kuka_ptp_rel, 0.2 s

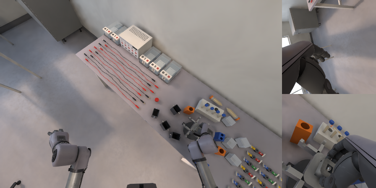R joints -38 16 117 -22 -59 65, 248 -403 118, -2 -2 -100, 71 -71 0, 34, tips 14 22 124, 23 71 125, 5 70 126, -12 43 56, -28 40 51. L joints -40 15 137 -35 -85 0, 189 449 262, -34 69 -63, -94 -21 27, 96, tips 15 12 123, 26 -105 124, 5 -106 125, -16 -106 122, -40 -102 103. Torso joints 649. Base. Camera 216 -2 916, 36 -1 -93, -3 -100 0

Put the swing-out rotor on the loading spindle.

R: PTP_REL {A1 0.53, A2 -0.76, A3 -1.89, A4 -0.67, A5 1.45, A6 0.13}
R: GRIP(19.2)
R: SET_thumb({thumb_x 1.6, thumb_y 0.4, thumb_z 0.1})
R: SET_little({little_x -0.3, little_y 1.3, little_z -0.8})
L: PTP_REL {A1 -0.01, A2 0.11, A3 0.00, A4 0.05, A5 -0.04, A6 0.07}
